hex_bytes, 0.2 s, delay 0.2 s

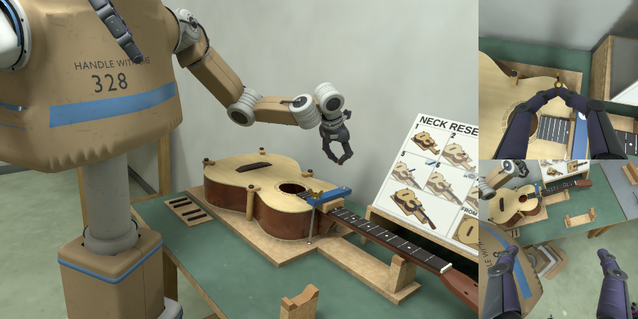R -150 26 515, 48 83 29, 34 13 -93, 126, tips 0 -74 146, 0 74 147. L 325 380 1047, 33 88 36, 73 1 -69, 0, tips 0 7 145, 0 -7 146. Base. Camera 612, 1 35 94, 100 -4 0

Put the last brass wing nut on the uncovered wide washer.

7FC8077FE8008008000008008008008008008007098EA7E77987F28BEFFF800800800800800800800800800
